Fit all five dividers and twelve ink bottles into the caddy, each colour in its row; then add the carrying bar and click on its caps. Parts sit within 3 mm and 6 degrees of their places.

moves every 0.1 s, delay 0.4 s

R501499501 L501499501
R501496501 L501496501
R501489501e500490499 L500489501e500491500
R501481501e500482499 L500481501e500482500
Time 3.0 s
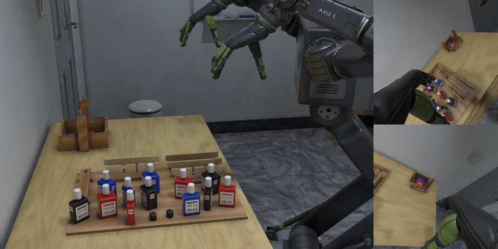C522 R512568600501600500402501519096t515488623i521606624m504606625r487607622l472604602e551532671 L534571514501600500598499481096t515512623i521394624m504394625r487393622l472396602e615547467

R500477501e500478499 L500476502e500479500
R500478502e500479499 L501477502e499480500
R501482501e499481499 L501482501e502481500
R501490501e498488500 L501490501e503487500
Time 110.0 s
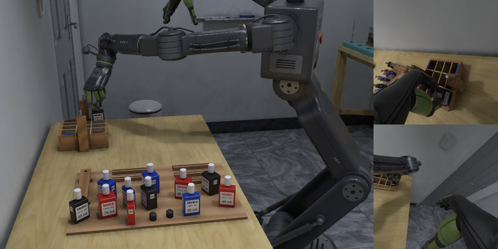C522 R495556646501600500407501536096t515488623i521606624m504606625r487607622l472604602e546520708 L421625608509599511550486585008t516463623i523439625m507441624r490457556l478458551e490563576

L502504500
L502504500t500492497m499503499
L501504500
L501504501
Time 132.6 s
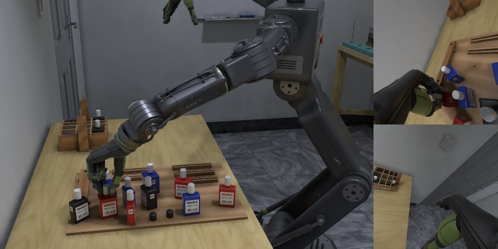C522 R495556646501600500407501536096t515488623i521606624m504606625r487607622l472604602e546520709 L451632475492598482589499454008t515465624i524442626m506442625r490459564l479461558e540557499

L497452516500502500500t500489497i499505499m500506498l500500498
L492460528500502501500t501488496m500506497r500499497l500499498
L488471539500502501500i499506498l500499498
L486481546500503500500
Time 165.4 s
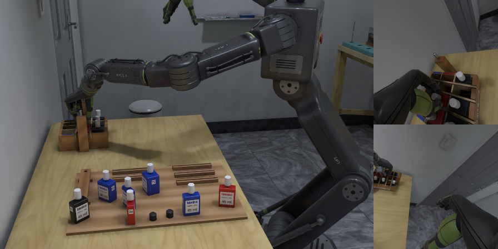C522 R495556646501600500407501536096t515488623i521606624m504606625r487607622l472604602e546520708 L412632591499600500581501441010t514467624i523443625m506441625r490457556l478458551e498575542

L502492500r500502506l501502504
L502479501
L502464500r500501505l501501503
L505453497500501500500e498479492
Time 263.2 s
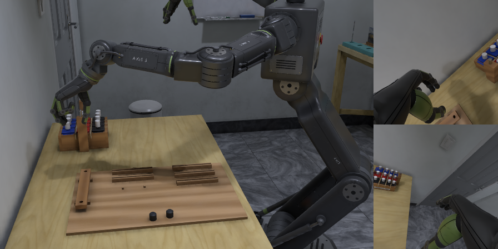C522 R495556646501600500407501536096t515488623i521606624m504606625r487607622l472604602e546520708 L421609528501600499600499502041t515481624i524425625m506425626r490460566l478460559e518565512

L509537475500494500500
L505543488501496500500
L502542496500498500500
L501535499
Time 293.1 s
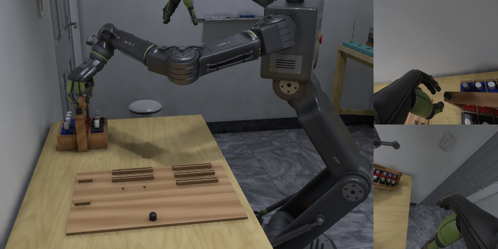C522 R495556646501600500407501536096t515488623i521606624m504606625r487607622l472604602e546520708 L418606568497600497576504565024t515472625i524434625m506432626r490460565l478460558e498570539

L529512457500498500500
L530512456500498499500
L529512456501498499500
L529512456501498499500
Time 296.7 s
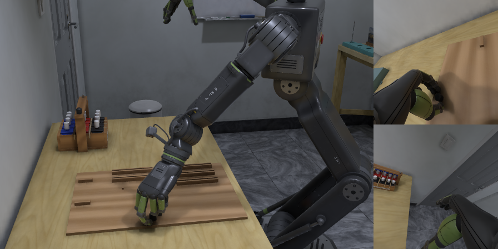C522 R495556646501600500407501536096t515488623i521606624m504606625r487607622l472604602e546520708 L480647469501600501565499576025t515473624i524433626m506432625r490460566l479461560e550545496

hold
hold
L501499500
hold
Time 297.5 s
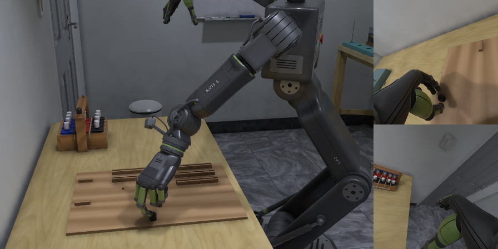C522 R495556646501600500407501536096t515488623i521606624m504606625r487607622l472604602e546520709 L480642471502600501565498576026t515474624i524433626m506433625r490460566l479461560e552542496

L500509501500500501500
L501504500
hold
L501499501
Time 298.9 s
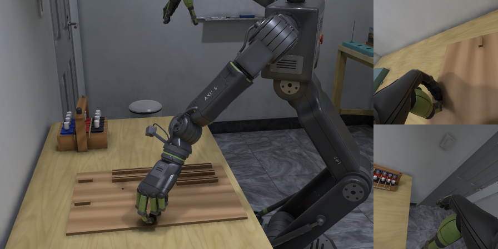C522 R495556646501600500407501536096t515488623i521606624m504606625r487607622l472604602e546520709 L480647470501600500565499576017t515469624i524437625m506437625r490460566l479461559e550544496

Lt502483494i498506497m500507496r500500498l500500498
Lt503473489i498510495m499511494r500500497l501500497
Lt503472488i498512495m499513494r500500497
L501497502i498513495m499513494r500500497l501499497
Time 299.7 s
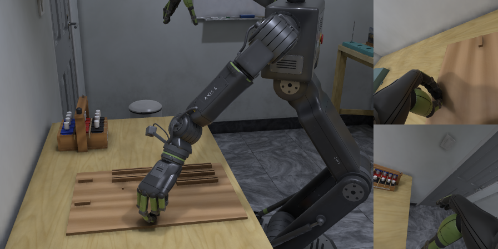C522 R495556646501600500407501536096t515488623i521606624m504606625r487607622l472604602e546520709 L480647470501600500565499576007t515464623i524442625m506441625r490460563l479461557e550544496

L478486546r500499497l500500498
L478486547499501500500
L479486546499501500500m501512494l500499498
L479486547500502500500
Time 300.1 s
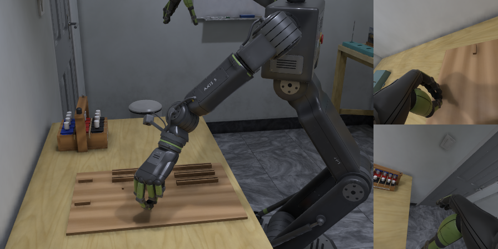C522 R495556646501600500407501536096t515488623i521606624m504606625r487607622l472604602e546520709 L477640477501600500566499575007t514464623i524442625m506442625r490460560l479460555e552542496

L479485547r499499499
L479485546500501501500
L478486546500502501500r499499499l500499499
L478486547
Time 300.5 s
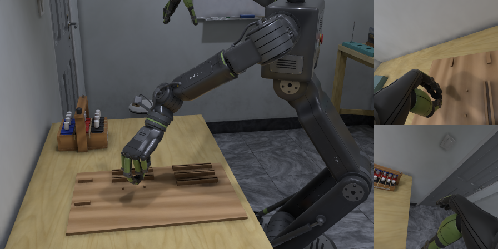C522 R495556646501600500407501536096t515488623i521606624m504606625r487607622l472604602e546520709 L467634497501600499567500574007t514464623i524442625m505442625r491459557l479460553e547546497

L479485547499501500500
L479485546499502500500
L479486546
L479486546500501500500e466515526
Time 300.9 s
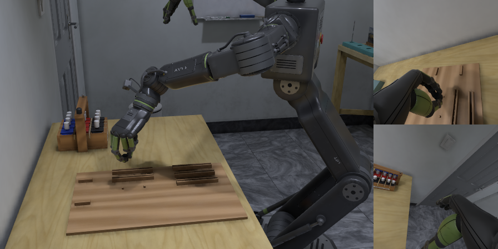C522 R495556646501600500407501536096t515488623i521606624m504606625r487607622l472604602e546520709 L457628517500600499569501572007t515464623i525442625m507442625r490458557l478459552e538555499

L479485547500501500500e467514529
L479485546499502501500t505476490i496514494r500499500e467512533
L479487546
L479485546500501501500
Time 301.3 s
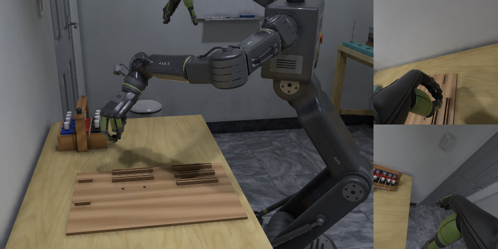C522 R495556646501600500407501536096t515488623i521606624m504606625r487607622l472604602e546520708 L445622540500600498571501571007t515464623i525442625m507442625r490458556l478458551e520566511

L479485546500502500500
L479485546
L479486547499501501500
L479485547499502501500
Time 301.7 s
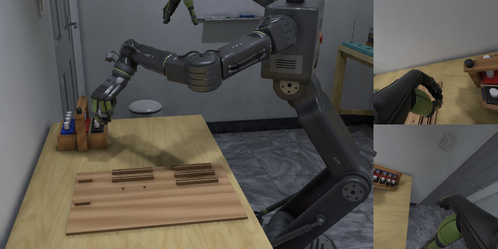C522 R495556646501600500407501536096t515488623i521606624m504606625r487607622l472604602e546520708 L435616560500600497572502569007t515464623i524442625m507442625r490457556l478458551e507571526

L479485546
L480485546500501501500e484489551
L480486546500502501500e487485553
L479487545
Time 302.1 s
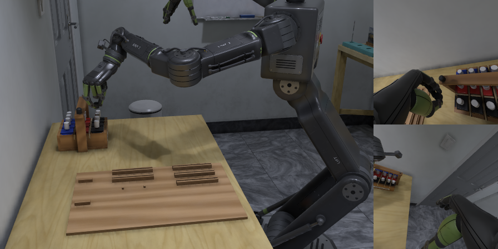C522 R495556646501600500407501536096t515488623i521606624m504606625r487607622l472604602e546520708 L426611578500600497573502568007t516464623i524442625m507442625r490457556l478458551e498571541

L480493544500502501500
L483503539
L490514524499501501500
L498520508
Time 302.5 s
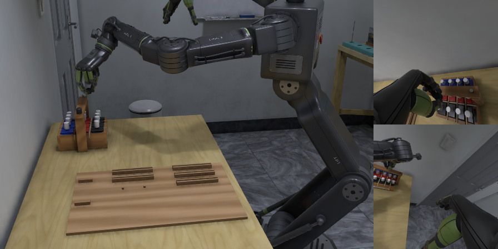C522 R495556646501600500407501536096t515488623i521606624m504606625r487607622l472604602e546520708 L415604600500600496575502566007t516464624i524442625m507442625r490457556l478458551e490565569

L501515499
hold
hold
L502499501500500501500
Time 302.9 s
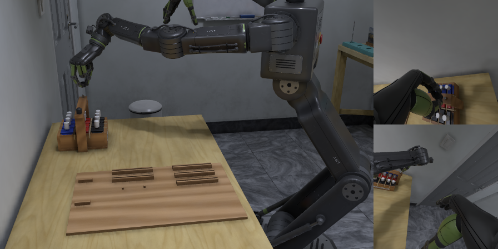C522 R495556647501600500407501536096t515488623i521606624m504606625r487607622l472604602e546520708 L408608614500600495577503564007t516464624i524442625m507442625r490457556l478458551e491563587

L502499501
hold
hold
hold
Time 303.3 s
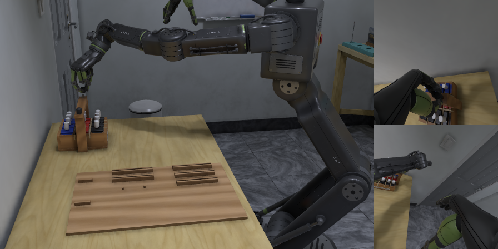C522 R495556646501600500407501536096t515488623i521606624m504606625r487607622l472604602e546520708 L408610613499600496577503564007t516464624i524442625m507442625r490457556l478458551e491564586

L503499499
hold
hold
hold
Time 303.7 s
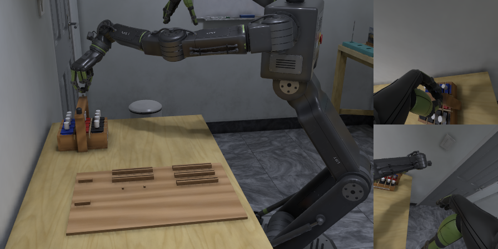C522 R495556646501600500407501536096t515488623i521606624m504606625r487607622l472604602e546520708 L408610614499600495577504564007t516464624i524442625m507442625r490457556l478458551e491565586

L502499499
L502500497
L501502496
L501503498501500501500
L502504500
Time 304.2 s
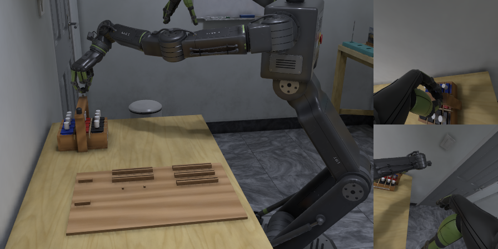C522 R495556646501600500407501536096t515488623i521606624m504606625r487607622l472604602e546520708 L408611613499600495577504564007t516464624i524442625m507442625r490457556l478458551e491565585

L502504500500500500500
L502504500
L502504500
L502504500
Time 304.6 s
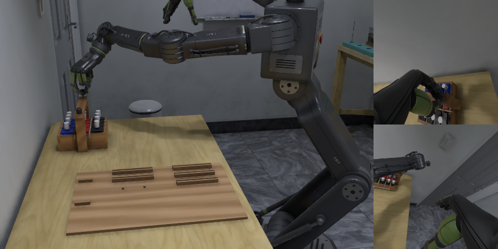C522 R495556646501600500407501536096t515488623i521606624m504606625r487607622l472604602e546520708 L408613612498600496577504564007t516464624i524442625m507442625r490457556l478458551e491566584

hold
hold
hold
L502502500
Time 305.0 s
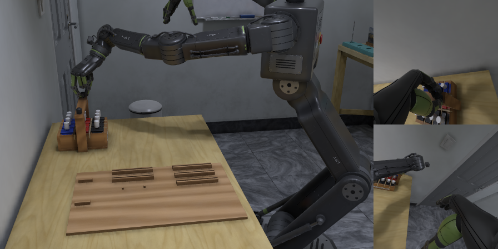C522 R495556646501600500407501536096t515488623i521606624m504606625r487607622l472604602e546520708 L408615612498600496577504564007t516464624i524442625m507442625r490457556l478458551e491567584

L502503500
L502506500
L502508500
L502510500
L502512500
L502514500
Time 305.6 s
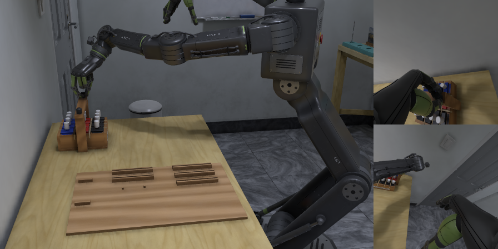C522 R495556646501600500407501536096t515488623i521606624m504606625r487607622l472604602e546520708 L408615612498600496577504564007t516465624i524442625m507442625r490457556l478458551e491567585

L501500500t502475489i497513495
hold
L501500500
hold
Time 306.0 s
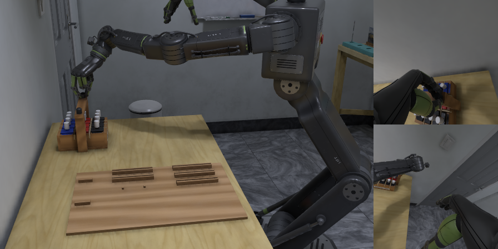C522 R496556646501600500407500536096t515488623i521606624m504606625r487607622l472604602e546520708 L408615612497600496577505564007t516464623i524442625m507442625r490457556l478458551e492567585

hold
hold
L503498500
L503496500
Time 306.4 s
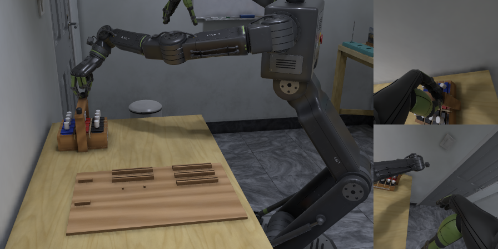C522 R495556646501600500407501536096t515488623i521606624m504606625r487607622l472604602e546520708 L408615612498600496576504564008t515465623i524442625m507442625r490457556l478458551e492567585

hold
hold
hold
hold
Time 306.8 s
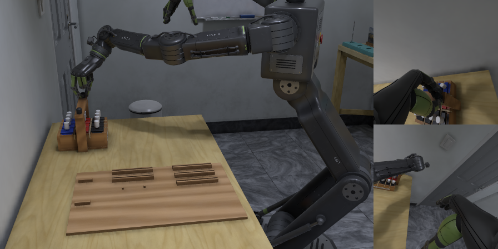C522 R495556646501600500407501536096t515488623i521606624m504606625r487607622l472604602e546520708 L408615612498600496577504564008t515464623i524441625m507442625r490457556l478458551e491567585

hold
L503498500
hold
hold
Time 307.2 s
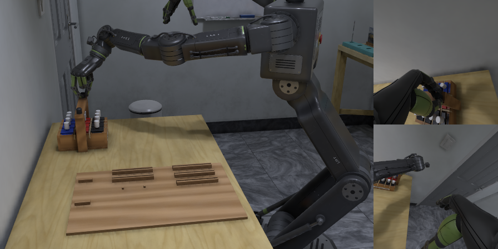C522 R495556646501600500407501536096t515488623i521606624m504606625r487607622l472604602e546520708 L408615612498600496577504564008t515464623i524441625m507442625r490457556l478458551e491567584

hold
Lt502484494i499509497m499508496
Lt500497499i500501499m500501499
Lt500502500i500498500m500498500
Lt500504500i500496500m500496500
Lt500506500i500495500m500494500r500501501l500501501
Lt500506501i499495500m500493500r500502504
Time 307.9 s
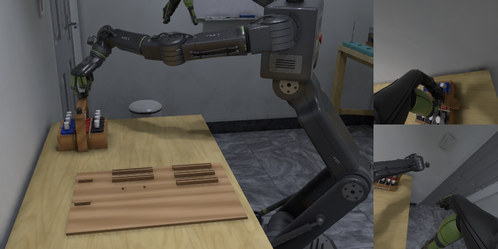C522 R495556646501600500407501536096t515488623i521606624m504606625r487607622l472604602e546520708 L408615612498600496577504564008t515464623i524441625m507442625r490457556l478458551e491567584

Lt500504501i499497500m500496500r500501504l501502505
Li499499500m500499500r500501507l501501504
L502494501l501502504
L502483500r500501505l501501503
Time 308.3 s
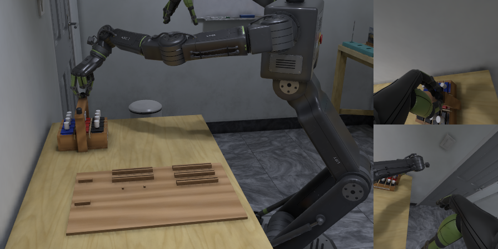C522 R495556646501600500407501536096t515488623i521606624m504606625r487607622l472604602e546520708 L408615612498600496577504564016t515468624i524437625m507438625r490457556l478458551e491567584

L502470499501500500500r500500502
L504461499r500500502l500500502
L510458500501500499500t500509500i500491500m500490500
L520461501501500499500t500518500i500482500m500481500l500500501
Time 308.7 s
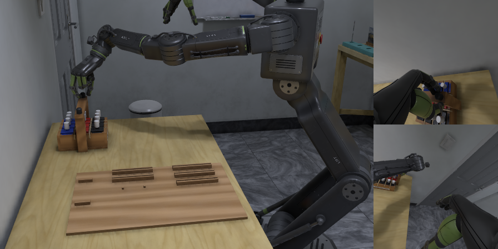C522 R495556646501600500407501536096t515488623i521606624m504606625r487607622l472604602e546520708 L408614612498600496577504564023t515472624i523434625m507434625r490459563l479461556e491567584

L529467501501500499500t500517500l500500501
L536476501501500499500
L537483501501500499500e500500477
L530489501501500499500e500500485
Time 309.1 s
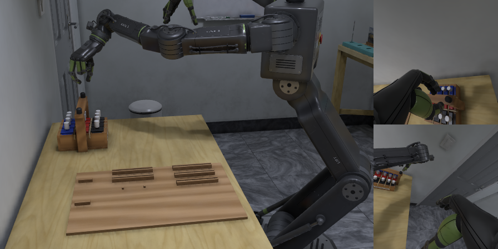C522 R495556646501600500407501536096t515488623i521606624m504606625r487607622l472604602e546520708 L410599612499600498576503564026t515474625i523433626m507433625r490460566l479461558e490561582

L520492501
L510497501
hold
hold
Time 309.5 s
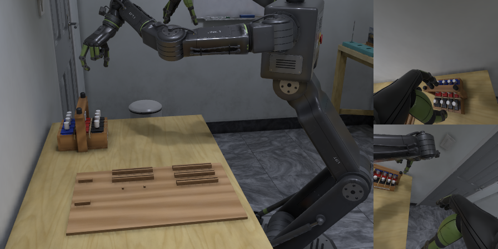C522 R495556646501600500407501536096t515488623i521606624m504606625r487607622l472604602e546520708 L423588613499600499577501564059t515490625i523416625m507416625r490460566l478461559e490560571

hold
hold
hold
L501498502
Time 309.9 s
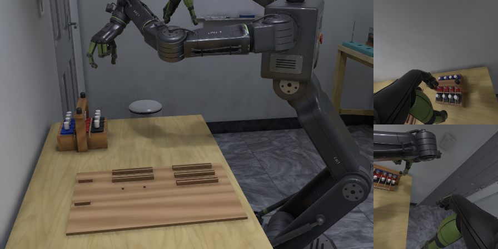C522 R495556646501600500407501536096t515488623i521606624m504606625r487607622l472604602e546520708 L428587613500600500577500564060t515491625i523416625m507415625r490460566l478461559e490561569

hold
hold
L502499501
hold
hold
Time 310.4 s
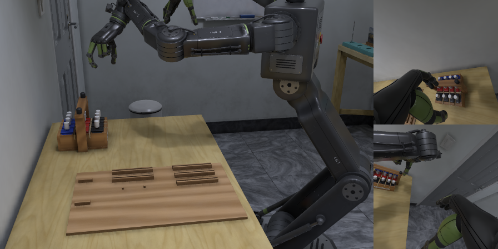C522 R495556646501600500407501536096t515488623i521606624m504606625r487607622l472604602e546520708 L428586613500600500577500564060t515491625i523416625m507415625r490460566l478461559e490561569

hold
hold
hold
hold
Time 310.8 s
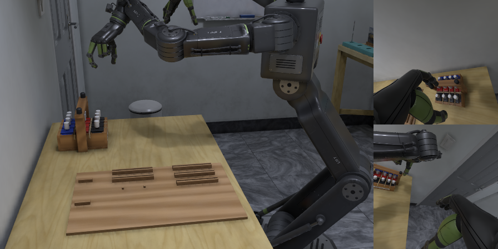C522 R495556646501600500407501536096t515488623i521606624m504606625r487607622l472604602e546520708 L428587613500600500577500564060t515491625i523416625m507415625r490460566l478461559e490561569

hold
hold
hold
hold
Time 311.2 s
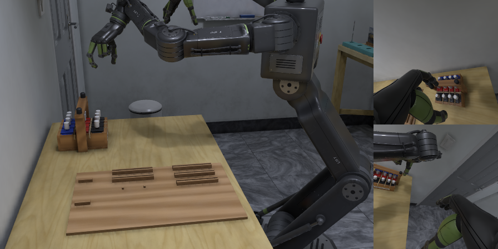C522 R495556646501600500407501536096t515488623i521606624m504606625r487607622l472604602e546520708 L428587613500600500577500564060t515491625i523416625m507415625r490460566l478461559e490561569

done
